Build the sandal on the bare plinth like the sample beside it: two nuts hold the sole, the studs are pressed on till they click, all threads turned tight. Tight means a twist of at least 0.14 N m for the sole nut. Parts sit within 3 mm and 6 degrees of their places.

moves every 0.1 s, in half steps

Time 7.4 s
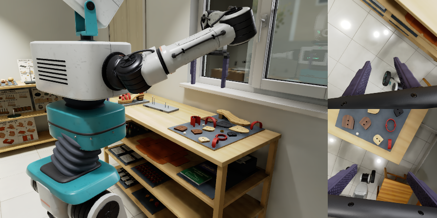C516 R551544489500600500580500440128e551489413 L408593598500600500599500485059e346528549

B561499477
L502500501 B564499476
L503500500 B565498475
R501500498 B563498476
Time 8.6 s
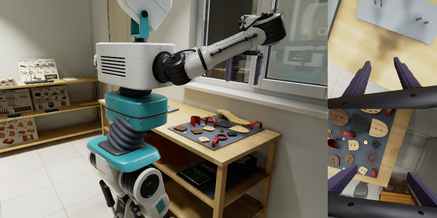C516 R593544511500600500570500429128e585489438 L469593641500600499596500471059e403528604

B497500484
B498500475
L504502498 B497500467
B496501460
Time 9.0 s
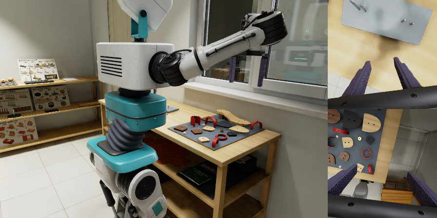C516 R594544501500600500565500424128e580489429 L479593639500600499593500464059e411528607

R500498497 B495501453
L500498500 B494500446
B493500439
B493500434
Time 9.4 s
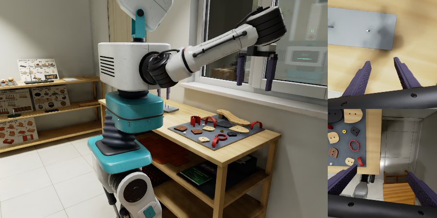C516 R594544474500600500550500413128e568489409 L506593631500600499585500448059e430528612

B492501429
R500500500 L502500501 B491501426
B491501422
B491500420
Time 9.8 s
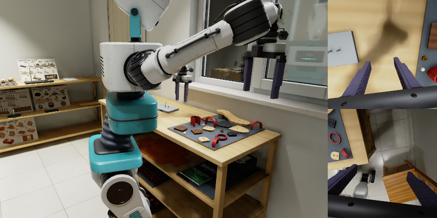C516 R586544442500600500529500404128e547489384 L537593615500600499571500429059e458528614

B491500419
R498500499 B491501418
B491501418
B491501419
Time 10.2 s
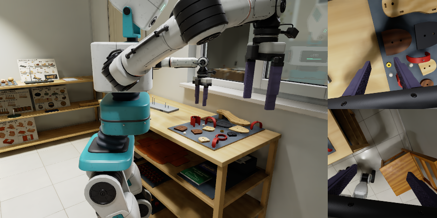C516 R569544410500600500504500400128e517489364 L565593590499600500551500414059e488528609

B491501422
B491501425
B492500428
B492500432
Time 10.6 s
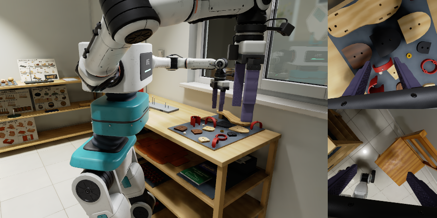C516 R548544386500600500481500402128e486489352 L584593562499600500530500405059e514528597

B493500438
R502500501 B494500444
L499502502 B494501451
B495501458
